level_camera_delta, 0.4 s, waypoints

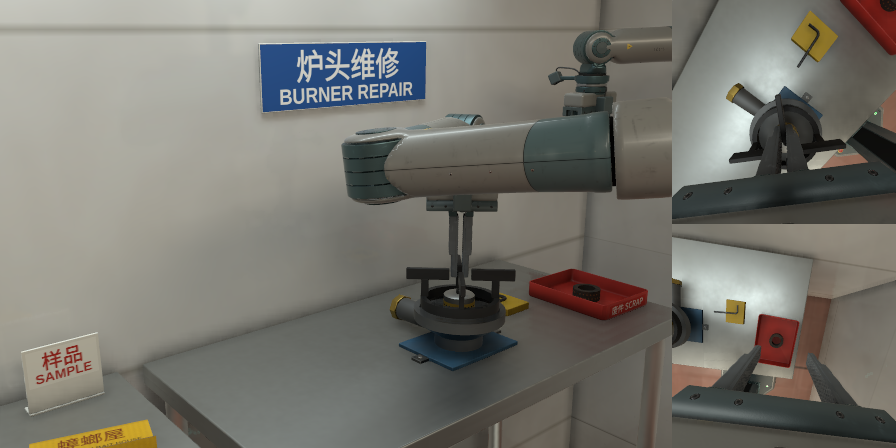R 543 272 1541, 0 100 0, 79 0 61, 84. L 228 418 1286, 0 100 -2, 99 0 -12, 9. Base. Camera 559, 0 24 97, 100 2 0

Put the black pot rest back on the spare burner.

R501499500 L500510498499500500491 B500500500
